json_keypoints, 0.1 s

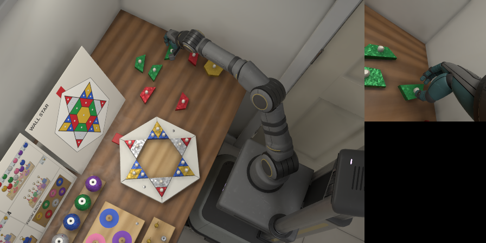R 594 -253 49, 0 -1 -100, 82 -57 0, 24, tips 13 21 104, 20 58 105, 6 58 105. Base. Camera 324 559 1461, 7 -37 -93, -90 -43 11
{"arm": {"points": [594.0, -252.3, 169.4, 575.3, -240.5, 49.4, 611.7, -265.6, 49.4], "thumb": [12.6, 21.2, 104.0], "index": [20.1, 57.6, 105.3], "middle": [5.8, 58.3, 105.2]}, "base": [0.0, 0.0, 0.000]}

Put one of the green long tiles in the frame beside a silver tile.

{"arm": {"points": [590.9, -253.0, 168.2, 573.2, -240.4, 48.1, 609.4, -265.9, 48.2], "thumb": [12.7, 21.0, 104.0]}, "base": [-0.2, 0.0, 0.000]}
